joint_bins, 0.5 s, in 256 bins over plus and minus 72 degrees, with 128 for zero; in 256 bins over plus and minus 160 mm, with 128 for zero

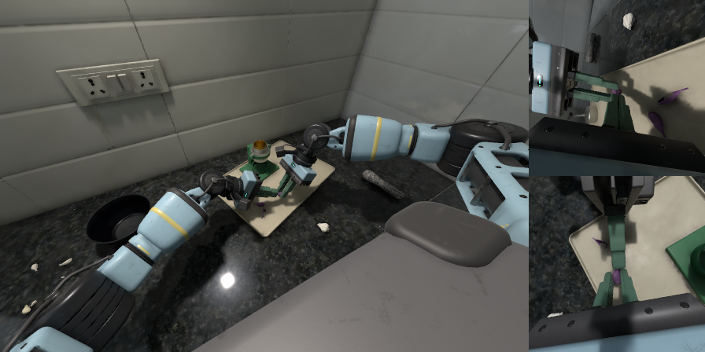R joints 103 62 -94 100 -72 62 -60, 486 -267 53, 0 48 -88, 100 1 0, 14. L joints 80 -7 -68 55 -77 51 -151, 495 -237 53, -16 -88 -46, 1 46 -89, 0. Torso joints 440. Base. Head -27 45. Camera 167 -37 514, 63 -32 -71, -46 -89 0

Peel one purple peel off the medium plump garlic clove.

128 128 128 128 128 128 128 22 128 128 128 128 128 128 128 2 128 128 128 128 128 128
